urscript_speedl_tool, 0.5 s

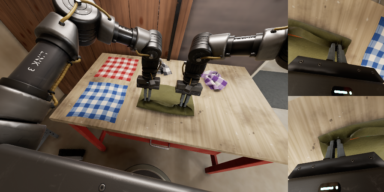R 203 465 331, -5 96 -29, -98 1 21, 9. L 17 465 369, -5 96 -29, -99 -1 14, 8. Base. Camera 1339, 0 77 64, 100 0 0

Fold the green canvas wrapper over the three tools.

speedl(in_tool([-0.014, -0.001, -0.001, 0.02, 0.39, 0.00]), a=5) # right
rq_move(242) # right
speedl(in_tool([-0.011, 0.000, 0.000, -0.01, 0.39, 0.01]), a=5) # left
rq_move(242) # left
set_base([0.000, 0.000, 0.000])
